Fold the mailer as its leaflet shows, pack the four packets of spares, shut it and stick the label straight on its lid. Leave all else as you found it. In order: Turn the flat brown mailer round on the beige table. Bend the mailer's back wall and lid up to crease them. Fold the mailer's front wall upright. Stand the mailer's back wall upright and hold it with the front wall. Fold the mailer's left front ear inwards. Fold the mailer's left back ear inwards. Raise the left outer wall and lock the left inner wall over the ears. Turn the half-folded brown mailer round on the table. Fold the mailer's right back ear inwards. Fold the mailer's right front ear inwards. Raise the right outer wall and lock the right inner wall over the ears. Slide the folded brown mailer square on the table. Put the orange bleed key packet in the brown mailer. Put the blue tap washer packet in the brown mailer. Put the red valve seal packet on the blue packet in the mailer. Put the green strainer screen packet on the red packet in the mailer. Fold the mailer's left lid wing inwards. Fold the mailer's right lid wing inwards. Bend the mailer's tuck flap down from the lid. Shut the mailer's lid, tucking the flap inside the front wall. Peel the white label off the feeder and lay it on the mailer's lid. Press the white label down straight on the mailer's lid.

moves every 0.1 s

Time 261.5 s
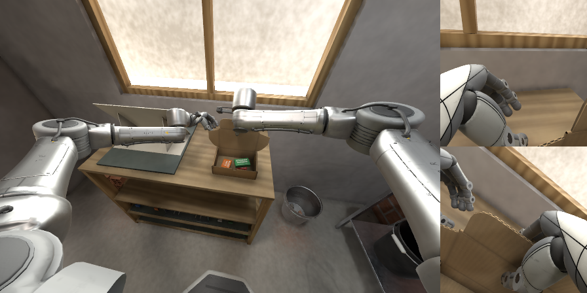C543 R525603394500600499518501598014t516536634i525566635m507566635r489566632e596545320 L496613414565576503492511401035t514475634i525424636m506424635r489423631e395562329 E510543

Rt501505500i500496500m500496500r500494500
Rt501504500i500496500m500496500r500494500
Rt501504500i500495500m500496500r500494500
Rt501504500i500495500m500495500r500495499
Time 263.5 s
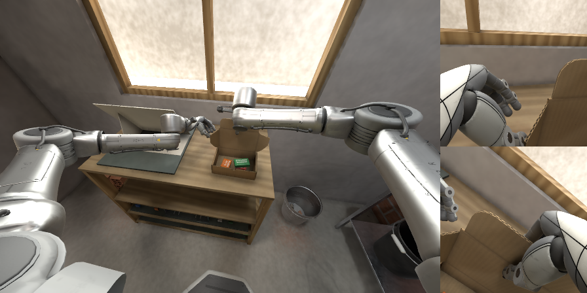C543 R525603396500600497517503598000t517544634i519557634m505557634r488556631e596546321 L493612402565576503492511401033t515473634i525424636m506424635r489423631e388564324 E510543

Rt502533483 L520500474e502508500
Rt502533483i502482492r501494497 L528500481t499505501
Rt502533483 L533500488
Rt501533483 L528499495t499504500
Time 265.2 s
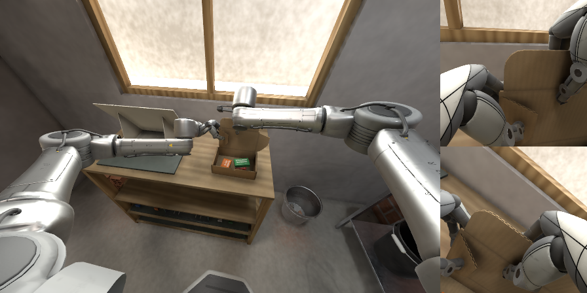C543 R525603396500600497517503598000t517544634i524557634m506557634r489556631e595546321 L508613397565576503492511401011t517459631i524433633m506432634r489431631e395570328 E510543

Rt499533484i497486494m500493497r500495498 L505502501t499487495i499515495m500506498r500503499
Rt499533484i496487495 Lt498489496i499514495m500505498r500502500
Rt499533484i496487494 Lt498485494i498517494m500508498r500502500
Rt499532484i497484493m500492496 L504502499t498484494i498517494m500508498
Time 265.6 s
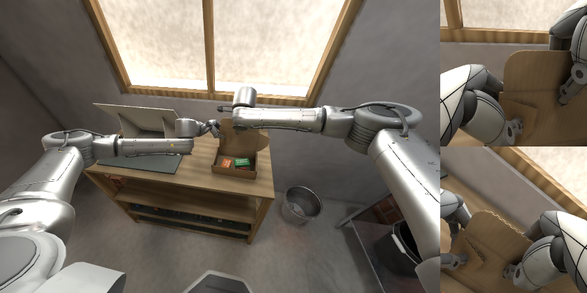C543 R526603396500600497518503598000t518544634i525557635m506557634r488557631e595546321 L508613398565576503492511401001t518454630i525437633m506436633r489435630e396570328 E510543

Rt498532484 L504502499t498483493i497518493m500509497r500503499
Rt498532484 Lt498482493i497518493m500509497r500503499
Rt498532484i499483492 Lt498481493
Rt498525489i500486493m500494497r500496498 Lt498486495i499514495m499506498
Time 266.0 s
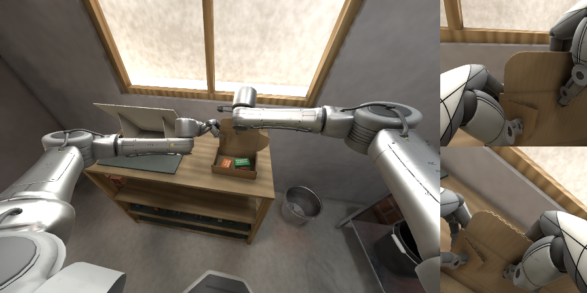C543 R526603396500600497517503598000t518544634i522557635m506557634r488557631e595546321 L508613398565576503492511401001t518455631i524439634m507438634r489436630e396570328 E510543

Rt499509497i500495498m500498499r500499499 L504503496t499495498i500505498m500502499r500501500
R500504498t500499500i499500500m500501500r500501500 L504503495t500500499i500500499m500500499r500499500
R500499498i499501500 L503503494t500501499i499499499m500499499r500499500
R501491499i499501500m500501500r500501500e499493501 L502502493t500501500r500499500
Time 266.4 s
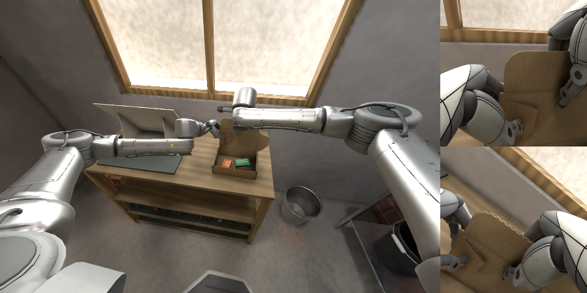C543 R525603396500600497518503598000t517541634i523558635m506558634r488557630e595546321 L509613397565576503492511401003t518456630i524437634m507436634r489435630e396570328 E510543

R501474500t500501499i499502500m500502500r500502500e500484500 L500500493t500501500i499500500m500499500r500499500
R500461499t500499499i499504500m500503500r500504500e498477500 L497500493t500503500i500499500m500498500r500497500
R500454500t499495499i500507500m500507500r500508500 L494500493t498510502i500493501m500492501r500492500
R501457500t498490500i501510501m500510501r500510501 L492500495t497518503i501487501m500486501r500489500
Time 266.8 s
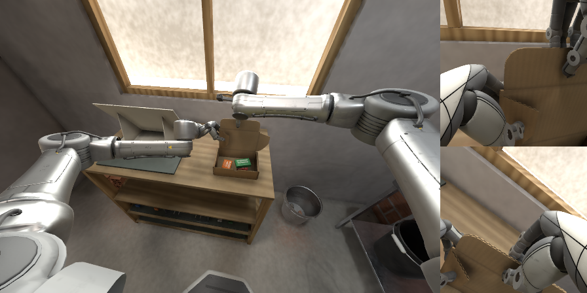C543 R525590396500600497518503598007t517538634i522562635m506562634r488562630e595537320 L507614394565576503492511401014t517461631i524431635m507431634r489431631e394571326 E510543

R504463501500500503500t498487500i502512501m500512501r500511501 L490499496t496524503i501483501m500483501r500488501
R508471500501500506500t498489501i502510501m500510501r501511500 L488499496t496524501m500489500r500489501
R513479500502500509500t499494500i502506500 L484498498t498512500i500495500m500496500
R517484501503500512500t500498500m500503500 L479496501t500500501e487488493
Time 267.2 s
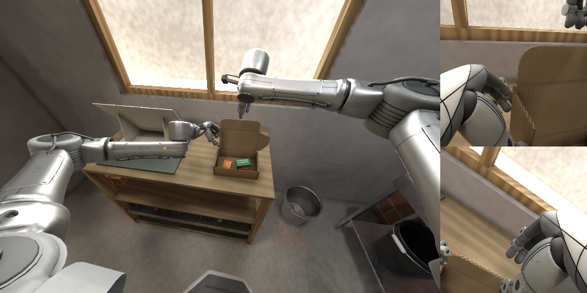C543 R527577397492600498517503598034t514525634i524575636m506575635r489576631e599532318 L502613393565576503492511401057t512488634i525415636m507416635r489417632e390569323 E510543

R521490501503500516500 L476485503t501495501i500501500
R523493501503500518500i500501500 L476472504t501495500
R524496501503501518500e534517482 L484460503500501502500
R523497501504501518500e531518482 L494454501500501504500
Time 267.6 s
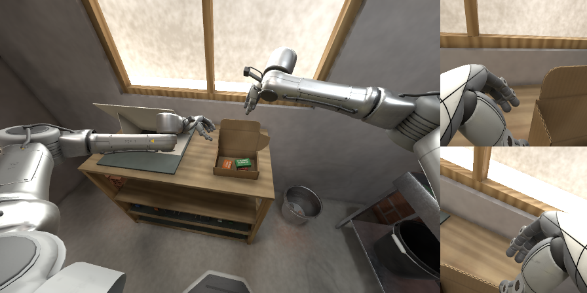C543 R535574398470595502517503598035t514525634i525576636m506576635r489577631e613538311 L493604395564576503491511401050t513482634i525416635m507416635r489416632e383558321 E510543

R522499501504500518500e529521481 L507451500499501507500
R523501501503500518500 L517452499499501509500
R523504501503500518500 L524456499499501512500
R522506501504501518500 L527462500499501514500
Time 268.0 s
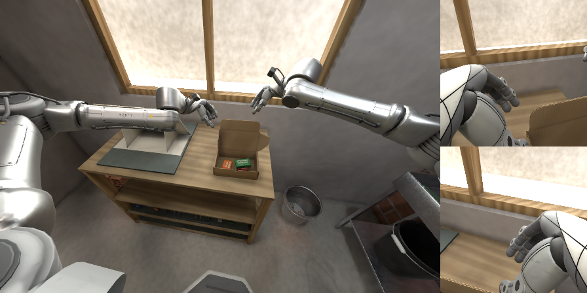C543 R543575399447584507517502599035t514525634i525576636m506576635r489577631e625546303 L497586396555583501489509401050t513482634i525416635m507416635r489416632e388539326 E510543

R522509501504501518500 L532466499499501516500e542458523
R522511501504500518500 L535470499499501518500
R522514501503500518500 L539472499500502520500
R521516501503500518500 L540476499499502520500
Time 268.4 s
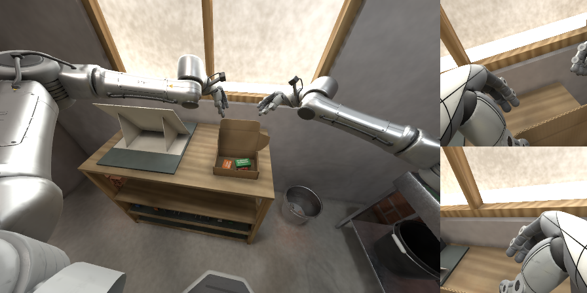C543 R551578400427568511517502599035t514525634i525576636m506576635r489577631e632557295 L510573396533594499486504401050t513482634i525416635m507416635r489416632e407522334 E510543

R520519501504501518500e509525485 L539484498499502519500
R520520501504501518500e507524486 L536494499499501518500
R519521501504501517500 L533510499500501517500
R519521502503500517500 L529521499500501515500
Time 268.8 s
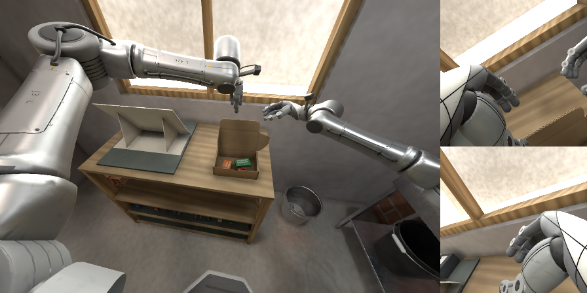C543 R558585401413547515517500599035t514525634i525576636m506576635r489577631e636567288 L524571396508600497483498401050t513482634i525416635m507416635r489416632e430514340 E510543

R519522502503500518500 L517518499500501509500
R517519502503501517500 L506506499
R509512500502501510500 L498500499501500500500e504499500
R501503498
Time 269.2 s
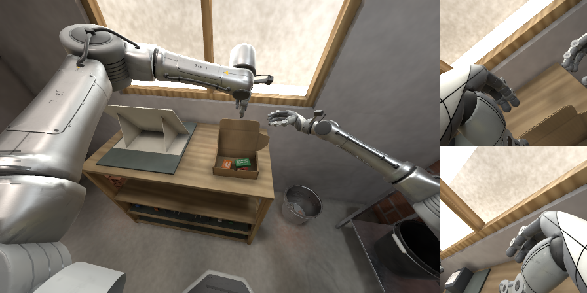C543 R565592402405527517517501598035t514525634i525576636m506576635r489577631e635578284 L528576395499600496483496402050t513482634i525416635m507416635r489416632e438514341 E510543

hold
R498499498500500500500
hold
hold
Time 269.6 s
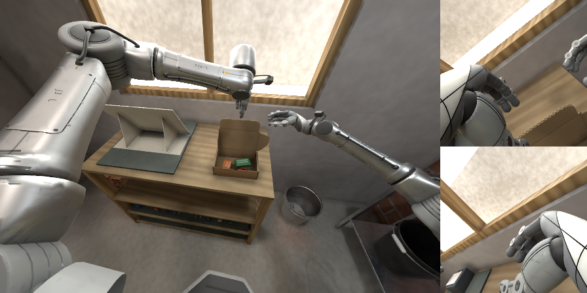C543 R565593402405526517517500598035t514525634i525576636m506576635r489577631e635578284 L528576396500600497483497402050t513482634i525416635m507416635r489416632e439514341 E510543

R499499499
hold
L498499499
L496499499
